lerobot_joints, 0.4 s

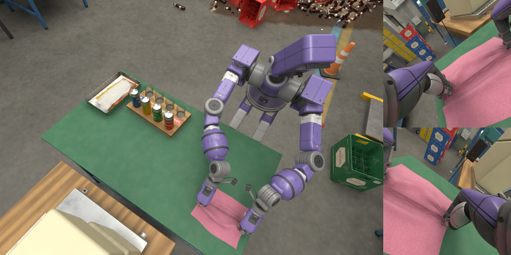R joints 113 3 -91 45 -122 59 -129, 724 -2 20, -1 0 -100, 100 -1 -1, 0, tips 15 37 125, 17 52 126, 4 50 126, -13 47 122. L joints 98 28 -59 64 45 -65 30, 718 191 21, 1 1 -100, -100 1 -1, 0, tips 14 -43 125, 22 -55 127, 4 -54 125, -12 -47 122. Torso joints 374. Base. Camera 975 2 1035, -48 -23 -85, -53 84 6
{"right_j1.pos": 113.5, "right_j2.pos": 3.5, "right_j3.pos": -91.0, "right_j4.pos": 44.6, "right_j5.pos": -121.8, "right_j6.pos": 58.6, "right_j7.pos": -128.7, "right_grip.pos": 0, "right_thumb_x.pos": 15.1, "right_thumb_y.pos": 37.1, "right_thumb_z.pos": 124.6, "right_index_x.pos": 16.8, "right_index_y.pos": 51.6, "right_index_z.pos": 125.7, "right_middle_x.pos": 4.2, "right_middle_y.pos": 50.3, "right_middle_z.pos": 125.7, "right_ring_x.pos": -12.8, "right_ring_y.pos": 46.8, "right_ring_z.pos": 121.7, "left_j1.pos": 97.6, "left_j2.pos": 28.2, "left_j3.pos": -58.7, "left_j4.pos": 63.8, "left_j5.pos": 44.7, "left_j6.pos": -64.7, "left_j7.pos": 30.1, "left_grip.pos": 0, "left_thumb_x.pos": 14.2, "left_thumb_y.pos": -43.3, "left_thumb_z.pos": 125.4, "left_index_x.pos": 21.8, "left_index_y.pos": -54.5, "left_index_z.pos": 126.8, "left_middle_x.pos": 4.3, "left_middle_y.pos": -54.1, "left_middle_z.pos": 125.0, "left_ring_x.pos": -12.5, "left_ring_y.pos": -47.2, "left_ring_z.pos": 121.8, "t1.pos": 374.2, "forward.pos": 0.0, "left.pos": 0.0, "turn_left.pos": 0.0}

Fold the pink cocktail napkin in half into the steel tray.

{"right_j1.pos": 114.6, "right_j2.pos": 3.9, "right_j3.pos": -90.7, "right_j4.pos": 45.5, "right_j5.pos": -121.3, "right_j6.pos": 59.7, "right_j7.pos": -128.8, "right_grip.pos": 0, "right_thumb_x.pos": 17.5, "right_thumb_y.pos": 60.2, "right_thumb_z.pos": 115.5, "right_index_x.pos": 19.2, "right_index_y.pos": 36.3, "right_index_z.pos": 119.8, "right_middle_x.pos": 4.7, "right_middle_y.pos": 44.2, "right_middle_z.pos": 122.6, "right_ring_x.pos": -12.8, "right_ring_y.pos": 46.7, "right_ring_z.pos": 121.7, "left_j1.pos": 98.3, "left_j2.pos": 28.5, "left_j3.pos": -58.3, "left_j4.pos": 64.6, "left_j5.pos": 45.0, "left_j6.pos": -66.0, "left_j7.pos": 30.1, "left_grip.pos": 0, "left_thumb_x.pos": 17.1, "left_thumb_y.pos": -69.9, "left_thumb_z.pos": 114.7, "left_index_x.pos": 19.5, "left_index_y.pos": -38.1, "left_index_z.pos": 119.7, "left_middle_x.pos": 4.7, "left_middle_y.pos": -47.5, "left_middle_z.pos": 121.8, "left_ring_x.pos": -12.1, "left_ring_y.pos": -47.5, "left_ring_z.pos": 122.0, "t1.pos": 374.3, "forward.pos": 0.0, "left.pos": -0.2, "turn_left.pos": 0.0}
